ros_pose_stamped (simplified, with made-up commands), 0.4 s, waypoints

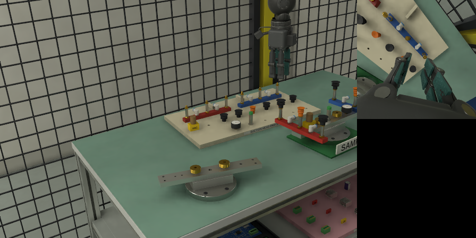R 787 -369 119, 0 0 -100, -1 -100 0, 35. Base. Camera 298 936 570, 53 -75 -41, -83 -55 -7
pose: {position: {x: 0.7870, y: -0.3689, z: 0.1188}, orientation: {x: -1.000, y: 0.003, z: -0.001, w: 0.001}}
gripper: {position: 0.0346}
base: {forward: 0.0000, left: 0.0000, turn_left: 0.000}

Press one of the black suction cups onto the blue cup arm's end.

pose: {position: {x: 0.7416, y: -0.3690, z: 0.0947}, orientation: {x: -0.965, y: -0.261, z: 0.000, w: -0.003}}
